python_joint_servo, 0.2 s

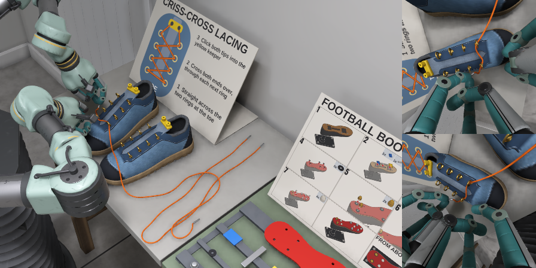R joints 96 21 -89 135 -148 84 67, 408 70 105, 42 53 -73, -71 -31 -64, 18, tips 0 24 114, 12 7 147, -12 7 146. L joints 113 34 -100 127 -124 102 -71, 450 130 114, 34 4 -94, -62 -74 -25, 9, tips 0 -28 102, 4 -1 145, -5 -1 145. Torso joints 203. Base. Camera 461 -954 1000, 18 69 -70, 97 -26 0
right.servo_j([1.671, 0.372, -1.551, 2.364, -2.586, 1.463, 1.169])
right.gripper.move(0.018)
right.move_thumb(0.000, 0.024, 0.114)
right.move_index(0.012, 0.007, 0.147)
right.move_middle(-0.012, 0.007, 0.146)
left.servo_j([1.973, 0.596, -1.738, 2.213, -2.170, 1.775, -1.238])
left.gripper.move(0.009)
left.move_thumb(0.000, -0.028, 0.102)
left.move_index(0.004, -0.001, 0.145)
left.move_middle(-0.005, -0.001, 0.145)
torso.move(0.203)
base.move(0.000, 0.000, 0.000)

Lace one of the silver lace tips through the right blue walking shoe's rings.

right.move_thumb(0.000, 0.023, 0.114)
right.move_middle(-0.012, 0.007, 0.147)
left.servo_j([1.944, 0.619, -1.714, 2.236, -2.188, 1.779, -1.119])
left.gripper.move(0.020)
left.move_index(-0.012, 0.001, 0.135)
left.move_middle(0.013, 0.002, 0.134)
